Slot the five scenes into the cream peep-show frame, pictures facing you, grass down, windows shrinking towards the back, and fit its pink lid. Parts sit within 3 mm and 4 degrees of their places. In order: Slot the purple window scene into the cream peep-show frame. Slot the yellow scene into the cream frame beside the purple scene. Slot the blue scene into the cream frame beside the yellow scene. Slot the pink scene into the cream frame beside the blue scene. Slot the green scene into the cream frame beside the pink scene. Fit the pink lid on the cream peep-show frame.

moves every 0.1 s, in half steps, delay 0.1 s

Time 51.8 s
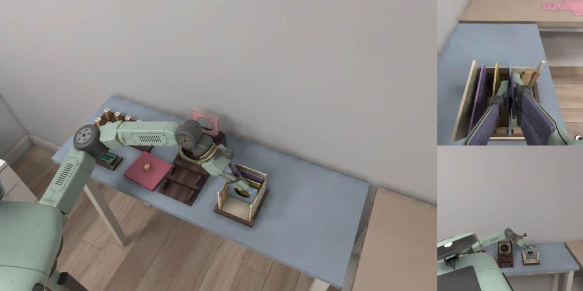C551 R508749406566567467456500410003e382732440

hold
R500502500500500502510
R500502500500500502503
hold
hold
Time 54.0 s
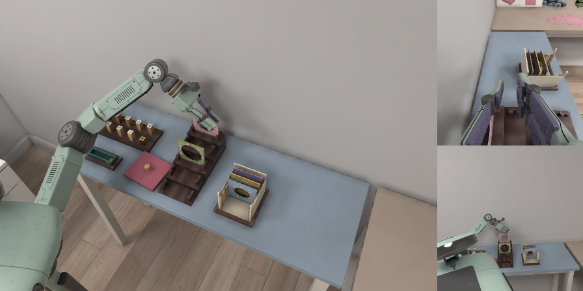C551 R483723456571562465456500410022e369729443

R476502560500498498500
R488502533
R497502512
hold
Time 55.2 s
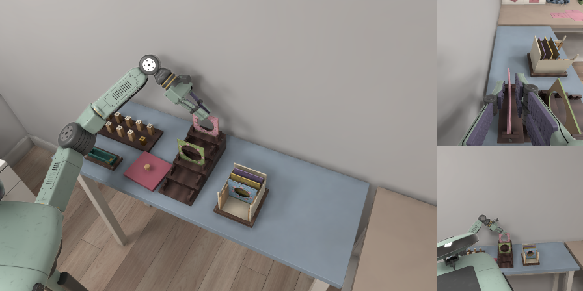C551 R477730470572560465456500410014e367733444

hold
hold
R500500500500500500486
hold
hold
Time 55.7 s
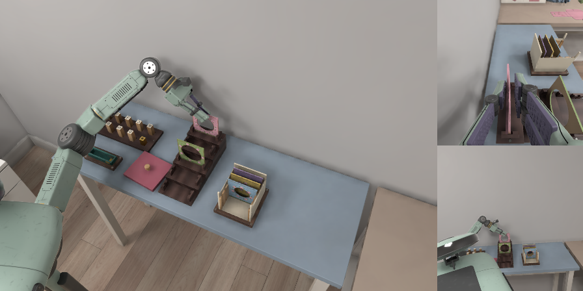C551 R477731469572560465456500410014e366735445

hold
hold
hold
hold
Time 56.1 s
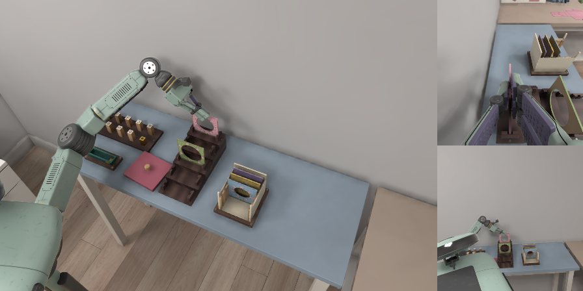C551 R477732469572560465456500410003e366735445

hold
R500478500
R502458498
R509440479
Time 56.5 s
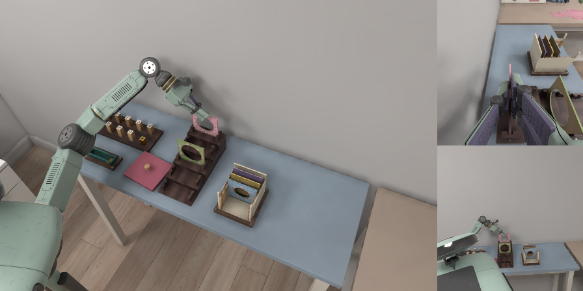C551 R477730469572560465456500410002e366734445

R519436459
R531444434
R538462415
R542480407
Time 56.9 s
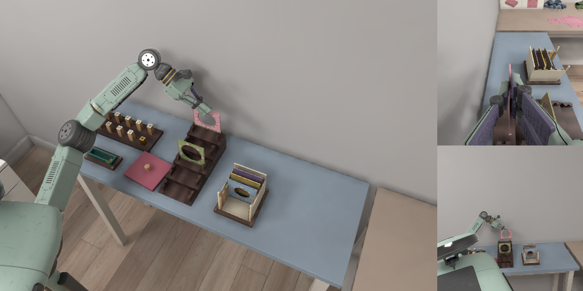C551 R480718462571561465456500410003e370727442

R541488405
R541494401498500500500
R539498403
R539502405
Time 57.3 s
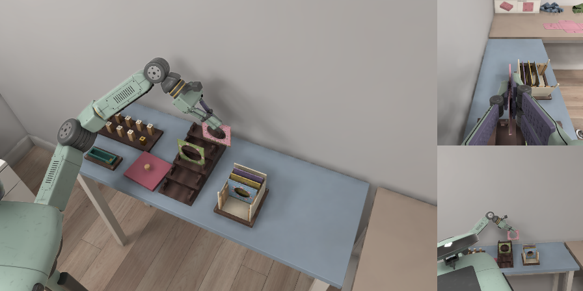C551 R489715442571561465456500410002e371725441

R539506403
R539510401
R537512405
R538514407
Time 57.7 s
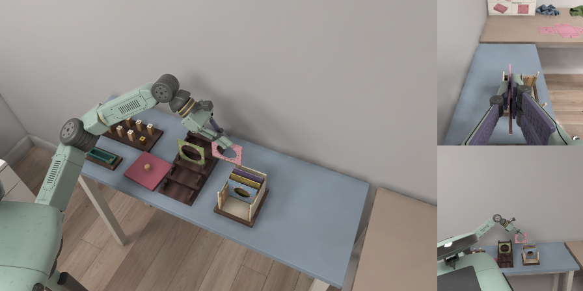C551 R497716422571561465456500410002e374723440

R536516409
R527516430
R519514451
R510508475
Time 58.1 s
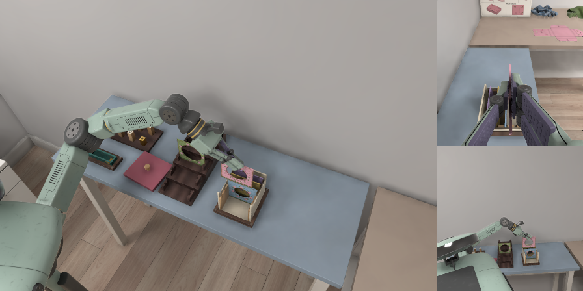C551 R504719404571561465456500410002e379720438

R503504490
hold
hold
R500520500
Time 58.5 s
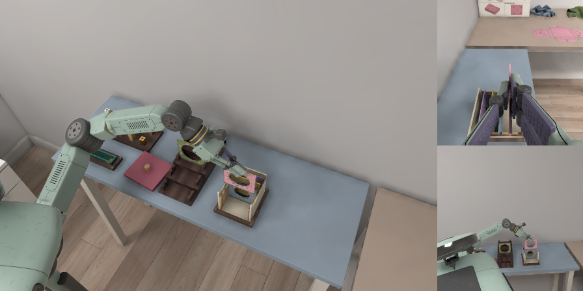C551 R506721401571560465456500410002e380720437

R502540500
R502546502
R500540502
R500530500
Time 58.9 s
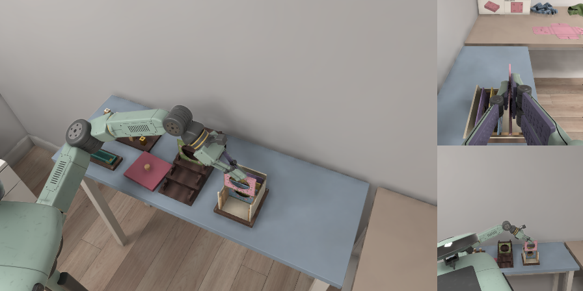C551 R506726401571560465456500410002e379723439

R498532500
R500540500
R500554500
R500564500
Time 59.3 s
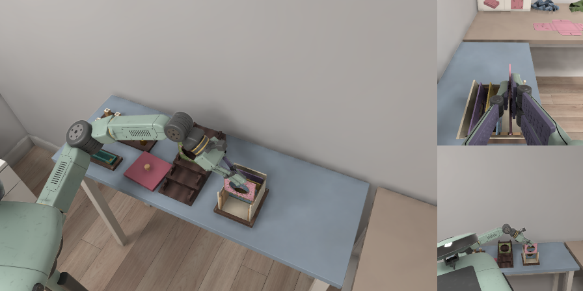C551 R506734401572560465456500410002e378727440

R500566500
R500556500
R500542500
R500522500
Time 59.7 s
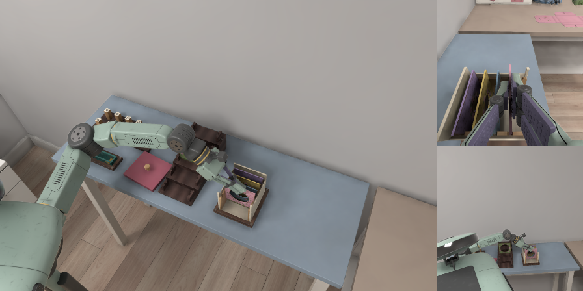C551 R506747401572560465456500410002e377732442

hold
R500500500
hold
R500500500500500500510
R500500500500500500503
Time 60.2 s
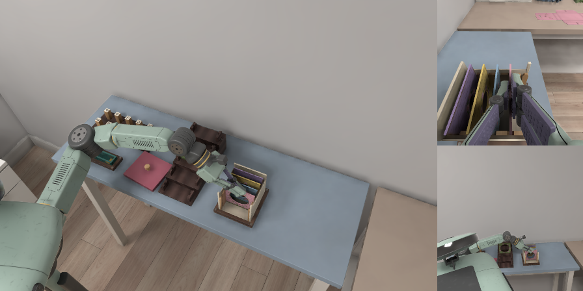C551 R506749401572560465456500410002e376734443

hold
hold
hold
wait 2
R492476505
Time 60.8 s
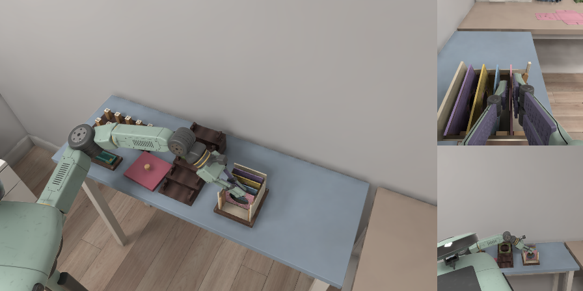C551 R506749401572560465456500410008e376734443

R485450509500498500514
R469430522
R456430537502500502500
R442446558
